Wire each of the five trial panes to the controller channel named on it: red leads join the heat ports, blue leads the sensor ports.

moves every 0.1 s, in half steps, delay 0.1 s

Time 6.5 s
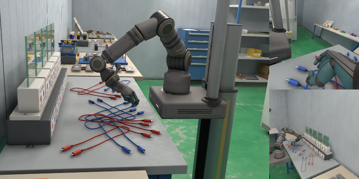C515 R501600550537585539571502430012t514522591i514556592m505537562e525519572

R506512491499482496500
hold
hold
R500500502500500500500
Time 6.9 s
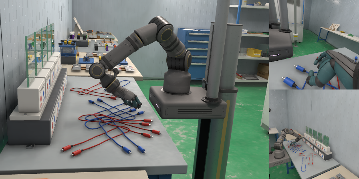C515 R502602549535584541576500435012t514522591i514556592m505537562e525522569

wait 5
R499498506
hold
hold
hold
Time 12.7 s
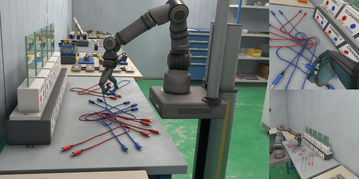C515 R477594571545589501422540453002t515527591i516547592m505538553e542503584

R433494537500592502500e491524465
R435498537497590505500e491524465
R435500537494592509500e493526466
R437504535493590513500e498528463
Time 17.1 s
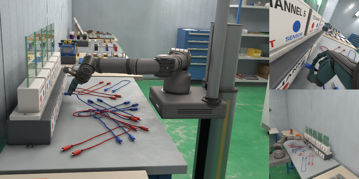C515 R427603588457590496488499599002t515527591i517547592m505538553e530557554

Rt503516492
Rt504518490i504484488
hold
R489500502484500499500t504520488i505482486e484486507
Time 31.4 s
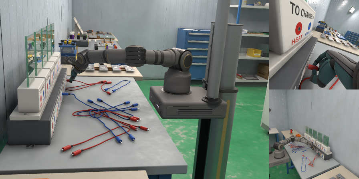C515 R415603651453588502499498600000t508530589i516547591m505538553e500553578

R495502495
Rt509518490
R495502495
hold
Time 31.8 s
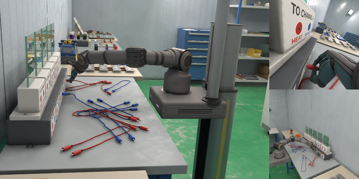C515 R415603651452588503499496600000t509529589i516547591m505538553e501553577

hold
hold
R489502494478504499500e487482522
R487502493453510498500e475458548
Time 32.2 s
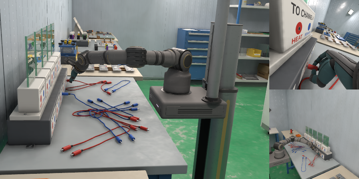C515 R415603651452588503499496600001t510529590i516547591m505538553e501553576

R485502493433510496500e468442571
R485500493436506494500e469444577
R485498493472502498500t509519489
R485498493516500503500
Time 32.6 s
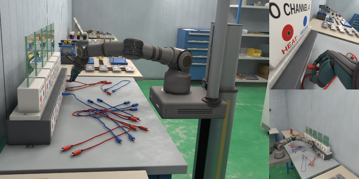C515 R414604650454586478505528596001t510529589i516547591m505538553e497546585

R487500493552498507500
R489500494559498509500
R487500493528498504500
R487500495484498499500
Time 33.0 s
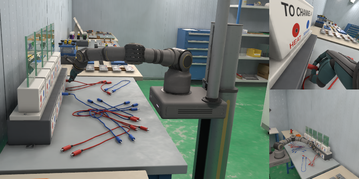C515 R414604650451587497504506600001t510529589i516547591m505538553e499551580

R486502497448500493500e474444564
R484500497441498491500e471442578
R484500497472498496500e486480536
R485500495516498503500
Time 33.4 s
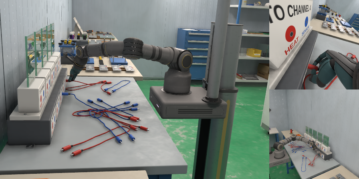C515 R414604650454586478505528596001t510529589i516547591m505538553e497546585

R485500493552498507500t507519489
R485500493563498510500
R485500493550498507500
hold
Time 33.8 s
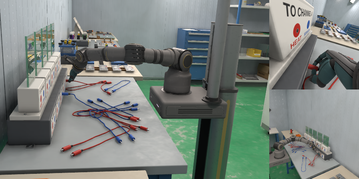C515 R414604650451587498505505600001t510529589i516547591m505538553e499551580

R491500496512498503500
R496500499
hold
R496502499
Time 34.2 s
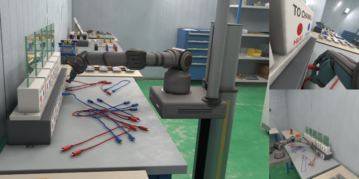C515 R414603651450586505504497600001t510529589i516547591m505538553e501556576

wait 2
Rt505514493i503485491
R497500497t502505498i501494498
Rt500499500i500500501
Rt500499500i500501500
R500494500498496500500t500498500i500501499
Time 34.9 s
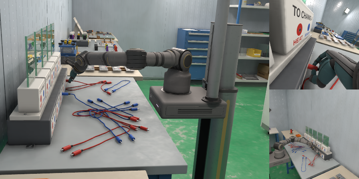C515 R414603650450586505504496600003t510528590i515549593m505538553e501555576

R504484501497490497500t500498500i500501499
R516466501491480494500t500494501i499506499m500500501
R530450502486468491500t502494501i499508499m500499504e511402515
R546436504479456483500t503497500i499506499m500498506e519366533
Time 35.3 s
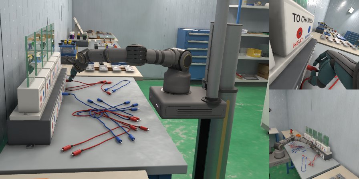C515 R416599650452588497495500600011t510523590i515555592m505538554e502547577

R560428507476444478500t504499500i500502500m500499506e527350555
R572426507476436476500m500500505e538350572
R581430505480428477500e547364578
R591436504487424485500m500500502e561376577
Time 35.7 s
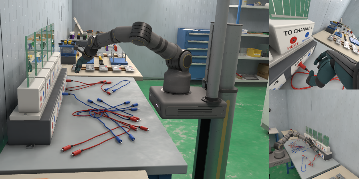C515 R425589650465590475469513594012t514522590i515557592m505537561e506529583

R598446503495420495500e573386577
R606460503500420510500m500500501e590392583
R608476501502422521500
R611496500499428531500
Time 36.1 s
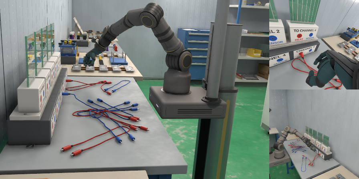C515 R442581650481590461432517571012t514522590i515557592m505537562e517509595

R613512500499434534500
R615532498495442532500
R617552497494454525500
R610572493495470515500e473510529
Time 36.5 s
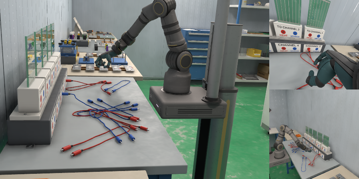C515 R460583650481586452410503542012t514522590i515557592m505537562e531498611

R598586493
R575586492
R553576493
R530556492
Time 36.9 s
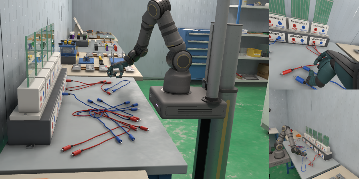C515 R476596648481584449406499534012t514522590i515557592m505537562e526500615

R513534495
R505516497
hold
hold
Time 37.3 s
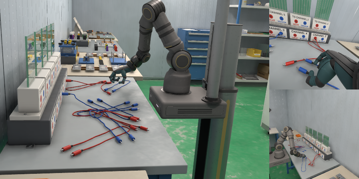C515 R479602647481584449406500533012t514522590i515557592m505537562e520504617

hold
R494510489
R491520476
R487538466
R487548466498502500500
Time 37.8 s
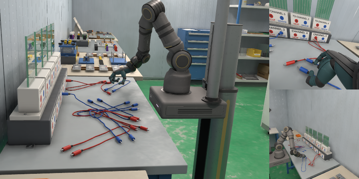C515 R478604646482584449406500534012t514522590i515557592m505537562e519504616

R491548477
R494538489
R499522496500500500500
hold
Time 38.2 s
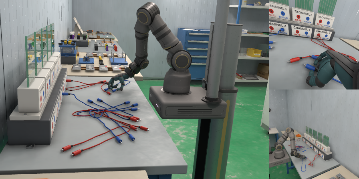C515 R477611641481584448406500534012t514522590i515557592m505537562e513508616

hold
Rt501502500i500497500
Rt500505500i500495500
Ri500495500
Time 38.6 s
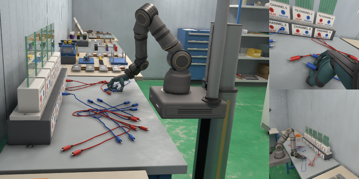C515 R477612641481584448406500534011t514522590i515556592m505537562e512509616

Rt500503500i500495500
Rt500502500i500495500
Ri500495500
Ri500500499
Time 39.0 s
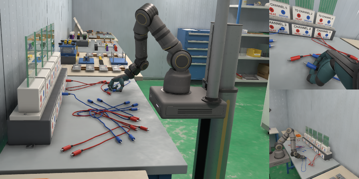C515 R477612641481584448406500534004t514526590i515550592m505537562e512509616

Rt501501499i501497498
Rt501505497i501493496m500500497
Rt501507497i502492496
Rt500505498i501495498
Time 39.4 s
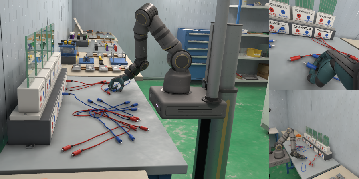C515 R477612641482584448406500534002t515527590i515548591m505537561e512509616

Rt500504499m500500497
Ri500496499
Rm500500497
Rm500500497
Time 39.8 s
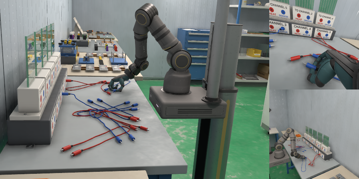C515 R477612641481584448406500534002t515527590i516548592m506537558e512509616

hold
hold
R498490502t501506497i501494496m500501498
R494476499t501507497i501493496
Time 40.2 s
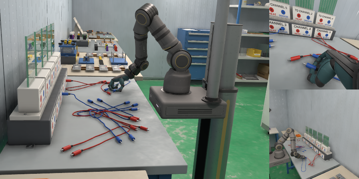C515 R477612641481584448406500534002t515527590i515548592m506537555e512509616

R484450497t501508497i502492496
R473426492
R452404487502502498500
R434394482503506497500
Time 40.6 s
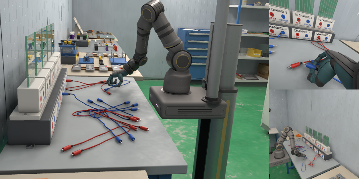C515 R474604640482584448406500534002t515528590i517548592m506538553e519504615

R419404476505518487500t501508496i500491495
R414422473507534477500t501508497i500492496
R411446475507548467500e542490478
R409464478506558464500t502509496i502491495
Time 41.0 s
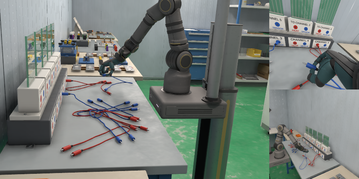C515 R460589636485587453412510547002t514528590i515548592m506538553e540495614

R407484478503566466500t502511495i502489494
R405502475502572472500t502513494i502488493
R408524472501576486500t502514493i502486491
R412540473504578501500t502516492i501485490
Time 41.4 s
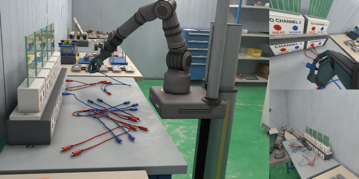C515 R447587633485590460434521572002t515528590i517547592m506538553e531500599

R420554474511574517500t502516491
R427560476517570524500
R435560478521560527500
R443556481521550525500
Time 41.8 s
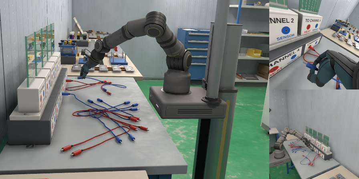C515 R433595630465590476468513594001t515528590i516547592m506538553e520518577

R452548485518540520500
R463538492514530513500
R475524494507520508500
R486512499503510505500
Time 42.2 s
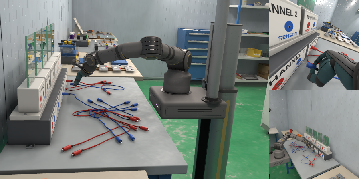C515 R424603627452587494489500599001t515528590i516547592m506538553e516544563

R494506501t502512494i502488493m500500499
Rt501507497i501492496
hold
Rt502507497
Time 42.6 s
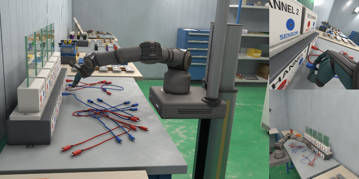C515 R423604627451587496491500600002t515528590i515547592m506538552e516546563

hold
hold
hold
R497498503501504494500
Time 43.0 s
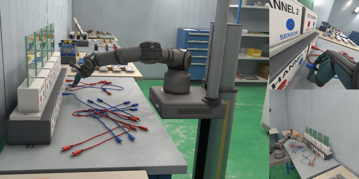C515 R424604627451587496491500600002t515527590i515547592m506538552e516546563

R497496503500506490500
R493496503502506490500
R491498502
R487500501
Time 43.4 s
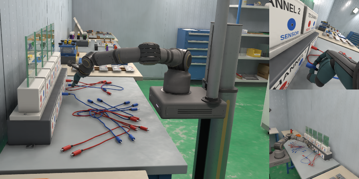C515 R423604628454589497494500600002t516527590i515547592m506538552e515547564

R485500501
R486500499
R490498500
hold
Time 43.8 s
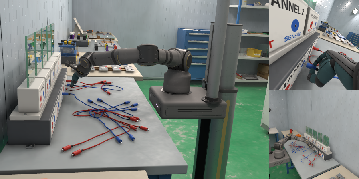C515 R421604627455589498494499600002t515527590i515547592m506538552e513549564

Rt501509496i502491494
Rt502511495i503489493
Rt502513494i503488492
Rt502514493i503487491
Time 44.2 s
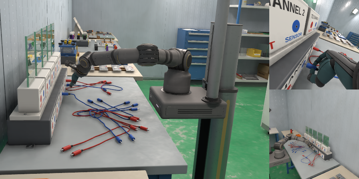C515 R421604627455589498494499600002t514528590i515547592m506538552e513549565

Rt503516492i504485490
R492502500488500497500t503518490i504483488
R482502498466502495500t504519490e472462537
R478502497448502493500
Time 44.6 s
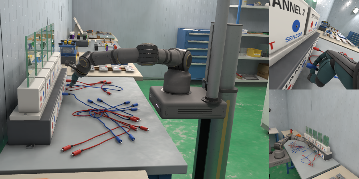C515 R420604627455589496494502600001t514528590i515547591m506538552e513548565

R478500499436502492500
R482498498456500497500
R484498497496500501500
R485498495538498506500
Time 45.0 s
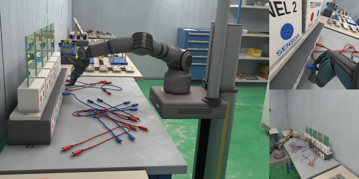C515 R419604627458586471496530595001t512528590i516547591m506538552e507538575

R483498494561498509500
R485498495559498509500
R487498495540498507500
R491498496
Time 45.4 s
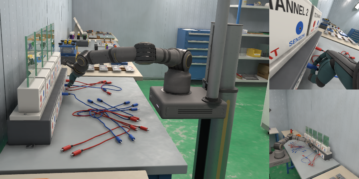C515 R418604627455589498495499600001t512529590i516547591m506538552e511550566

R496500499
R498500500
hold
hold
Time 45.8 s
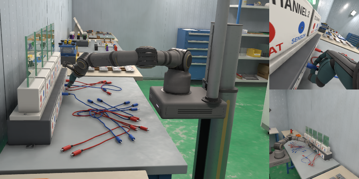C515 R418604627454589501495497600001t513528590i516547591m506538552e512551565

hold
R498498500t504514493i503487492
Rt501505498i501495498
Rt500499500i500501500
R498498500t500499500
R500492502500496500500t500498500i500501499
R505480503498490500500t500498500i500501500e506476499
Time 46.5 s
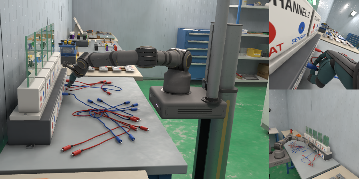C515 R418604627454589501494497600004t513527590i515549592m506538552e512551565

R514460509495478497500t500494500i499506500m500500502e511438506
R525442516491464494500i499507500m500499505
R538426525486450489500t501499500
R548420533481440484500t502503501i501496500m500499508
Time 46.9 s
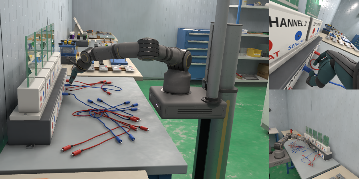C515 R420597628456590492481500598012t513521590i514555592m506537555e513543566

R555422541480430479500t502505500i501495500
R560430544480424477500t501505500i501495500
R562440546486418479500i500495500
R566452547489414483500e532420628
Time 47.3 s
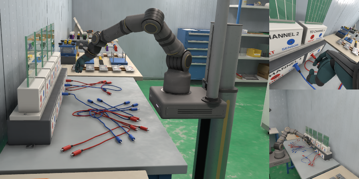C515 R430585633475591469447514584004t515526590i515551592m506536562e518515583

R567468547492410490500t500502500e522446613
R571486548495408497500t500502500
R570508546494408507500t500503500
R570526546493410515500t500500499i500498499
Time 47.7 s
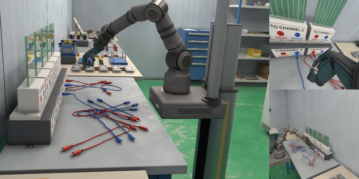C515 R442581640499591458415521548000t515529591i515547592m506536562e522503603

R567546541488412520500t500506497i501493496m500500499
R561558540483416523500t500501499i500499499m499500500
R556572535478422524500t500501501i500502501
R549578529476428524500i499504502e424574578
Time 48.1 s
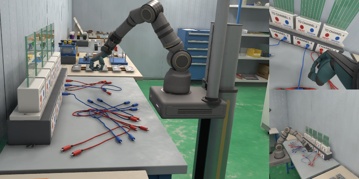C515 R453588647511588454401513500000t515532589i516544590m505536562e518505616

R540576521478438518500
R530566513483450513500
R518548504490466506500
R508528500495480503500
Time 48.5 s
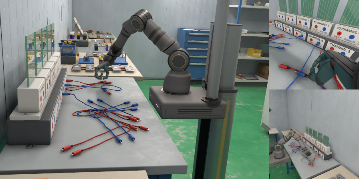C515 R460601650520584449407501464000t515531590i515547592m505536562e506518629

R502514498
R502506500500496500500
R500500500
hold
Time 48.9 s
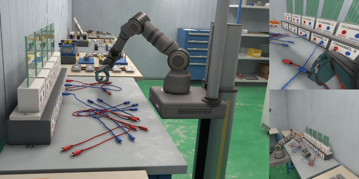C515 R461603650522584450408500460000t515531590i515547592m505536562e505520630

hold
hold
R505504489
R509508477
R513520468
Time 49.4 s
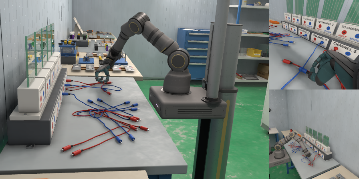C515 R461602650522584450408500460000t515531590i515547592m505536562e505520630

R515532468500502500500t500497500i500503500
R511534476t500494500i499507500
R505528487t500494500
R501518494
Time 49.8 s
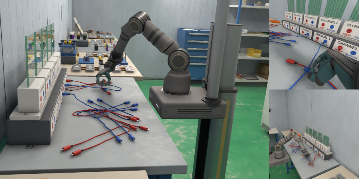C515 R463607645521584450408500461001t515529590i515550592m505536562e505519628

R500514498
R500514500
R500516500
R500516500
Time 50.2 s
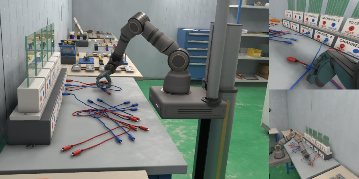C515 R463610644521584450408500461007t515525590i515554592m505536562e504521629

R500514500
hold
hold
Rm501501501
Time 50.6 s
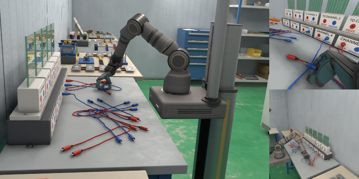C515 R463612644521584450408500461007t515525590i515554592m505536562e503521629

Rt500503500i501497500
Rt500505500i501495500m500500501
hold
Ri500495500
